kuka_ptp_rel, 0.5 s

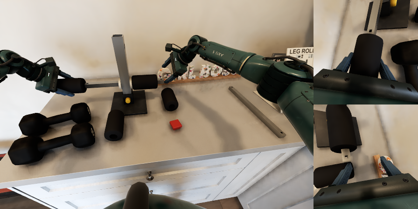R joints 91 25 -89 50 -71 55 -79, 710 -128 142, 43 50 -75, 87 0 50, 84. L joints 89 47 -88 54 -63 61 -98, 670 323 120, 44 -47 -76, -86 0 -50, 69. Torso joints 418. Base. Head -7 40. Camera 114 -10 442, 76 -9 -64, -12 -99 0

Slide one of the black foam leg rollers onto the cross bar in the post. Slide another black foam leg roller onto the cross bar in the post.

R: PTP_REL {A1 -0.01, A2 0.01, A3 -0.08, A4 0.20, A5 -0.13, A6 -0.18, A7 0.35}
L: PTP_REL {A1 0.12, A2 -0.53, A3 -0.21, A4 1.03, A5 -0.67, A6 -0.63, A7 1.33}
L: GRIP(59.2)
